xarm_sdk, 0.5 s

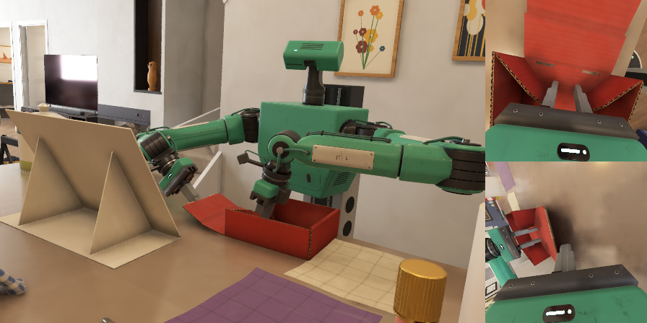R 548 2 948, -17 75 -64, 15 -63 -77, 0. L 502 188 937, 6 -25 -97, -97 -24 0, 33. Base. Camera 1220 814 1286, -70 -68 -20, -70 71 6
right.set_servo_cartesian([547.7, 1.8, 948.2, -130.0, -0.3, 13.0])
right.set_gripper_position(0)
left.set_servo_cartesian([502.1, 188.4, 936.8, -179.9, -14.6, -76.4])
left.set_gripper_position(252)
base.move(0.0, 0.0, 0.0)

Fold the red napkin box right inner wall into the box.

right.set_servo_cartesian([545.1, 18.3, 956.3, -130.0, -0.2, 13.0])
left.set_servo_cartesian([503.0, 188.7, 927.0, -179.8, -14.5, -76.5])
left.set_gripper_position(269)
base.move(0.1, 0.0, 0.0)
